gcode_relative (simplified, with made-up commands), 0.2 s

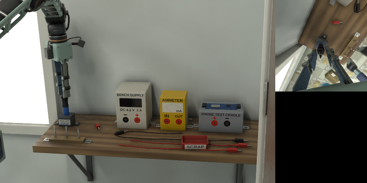R 671 18 136, 1 -1 -100, -65 -76 0, 30. Base. Camera -754 -712 664, 90 28 -33, 29 -96 -4

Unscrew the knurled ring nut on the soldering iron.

G91 G1 X0.0 Y0.0 Z0.0 A0.3 B-0.2 C-23.2 S30.2
